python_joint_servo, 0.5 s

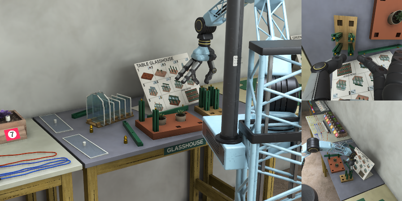R joints 16 41 32 89 -22 57 -84, 787 82 171, 0 4 -100, -27 96 4, 30, tips 0 -27 176, 30 122 159, 0 26 178, -30 125 157. Torso joints 470. Base. Camera -1418 648 792, 94 -13 -31, -14 -99 -1
arm.servo_j([0.277, 0.710, 0.561, 1.556, -0.380, 0.989, -1.462])
arm.gripper.move(0.030)
arm.move_thumb(0.000, -0.027, 0.176)
arm.move_index(0.030, 0.122, 0.159)
arm.move_middle(0.000, 0.026, 0.178)
arm.move_ring(-0.030, 0.125, 0.157)
torso.move(0.470)
base.move(0.000, 0.000, 0.000)

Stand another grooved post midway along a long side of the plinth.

arm.servo_j([0.276, 0.746, 0.557, 1.572, -0.409, 0.945, -1.443])
arm.move_thumb(0.000, -0.028, 0.176)
arm.move_index(0.030, 0.125, 0.157)
